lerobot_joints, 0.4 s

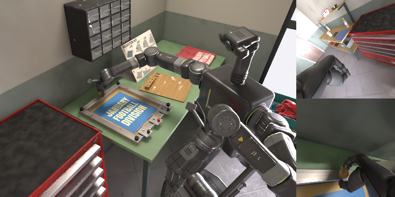R joints 78 75 -93 71 53 -75 98, 422 -684 54, -1 0 -100, -3 -100 0, 39, tips 15 20 125, 24 74 125, 7 74 125, -10 40 64, -22 40 56. L joints 105 49 -62 98 75 -100 44, 504 246 401, 0 0 -100, -100 0 0, 0, tips 13 -49 121, 21 -45 123, 5 -50 125, -12 -51 122, -28 -88 110. Torso joints 284. Base. Camera 780 520 975, -41 -67 -61, -87 49 5
{"right_j1.pos": 78.3, "right_j2.pos": 75.0, "right_j3.pos": -92.7, "right_j4.pos": 70.7, "right_j5.pos": 53.3, "right_j6.pos": -75.3, "right_j7.pos": 97.7, "right_grip.pos": 40, "right_thumb_x.pos": 15.2, "right_thumb_y.pos": 19.7, "right_thumb_z.pos": 124.5, "right_index_x.pos": 23.8, "right_index_y.pos": 73.5, "right_index_z.pos": 124.9, "right_middle_x.pos": 6.5, "right_middle_y.pos": 73.5, "right_middle_z.pos": 125.1, "right_ring_x.pos": -9.6, "right_ring_y.pos": 40.2, "right_ring_z.pos": 63.6, "right_little_x.pos": -22.1, "right_little_y.pos": 40.0, "right_little_z.pos": 56.1, "left_j1.pos": 104.6, "left_j2.pos": 48.5, "left_j3.pos": -62.1, "left_j4.pos": 98.0, "left_j5.pos": 74.8, "left_j6.pos": -100.4, "left_j7.pos": 44.1, "left_grip.pos": 0, "left_thumb_x.pos": 13.0, "left_thumb_y.pos": -49.2, "left_thumb_z.pos": 121.0, "left_index_x.pos": 20.9, "left_index_y.pos": -45.0, "left_index_z.pos": 123.2, "left_middle_x.pos": 5.1, "left_middle_y.pos": -50.4, "left_middle_z.pos": 124.7, "left_ring_x.pos": -12.1, "left_ring_y.pos": -50.8, "left_ring_z.pos": 121.7, "left_little_x.pos": -27.6, "left_little_y.pos": -88.1, "left_little_z.pos": 109.6, "t1.pos": 284.4, "forward.pos": 0.0, "left.pos": 0.0, "turn_left.pos": 0.0}

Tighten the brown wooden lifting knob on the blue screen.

{"right_j1.pos": 74.7, "right_j2.pos": 86.1, "right_j3.pos": -91.5, "right_j4.pos": 77.3, "right_j5.pos": 60.9, "right_j6.pos": -45.5, "right_j7.pos": 57.5, "right_grip.pos": 41, "right_thumb_x.pos": 15.2, "right_thumb_y.pos": 19.6, "right_thumb_z.pos": 123.8, "right_index_x.pos": 23.8, "right_index_y.pos": 74.3, "right_index_z.pos": 124.8, "right_middle_x.pos": 6.6, "right_middle_y.pos": 73.6, "right_middle_z.pos": 125.0, "right_ring_x.pos": -9.6, "right_ring_y.pos": 40.2, "right_ring_z.pos": 65.6, "right_little_x.pos": -21.1, "right_little_y.pos": 39.0, "right_little_z.pos": 59.1, "left_j1.pos": 104.6, "left_j2.pos": 48.5, "left_j3.pos": -62.1, "left_j4.pos": 98.0, "left_j5.pos": 74.8, "left_j6.pos": -100.4, "left_j7.pos": 44.0, "left_grip.pos": 1, "left_thumb_x.pos": 21.1, "left_thumb_y.pos": -82.4, "left_thumb_z.pos": 98.2, "left_index_x.pos": 19.0, "left_index_y.pos": -27.4, "left_index_z.pos": 113.1, "left_middle_x.pos": 4.9, "left_middle_y.pos": -38.3, "left_middle_z.pos": 118.3, "left_ring_x.pos": -12.2, "left_ring_y.pos": -51.2, "left_ring_z.pos": 121.8, "left_little_x.pos": -27.5, "left_little_y.pos": -87.5, "left_little_z.pos": 110.1, "t1.pos": 284.4, "forward.pos": -0.1, "left.pos": 0.0, "turn_left.pos": 0.0}
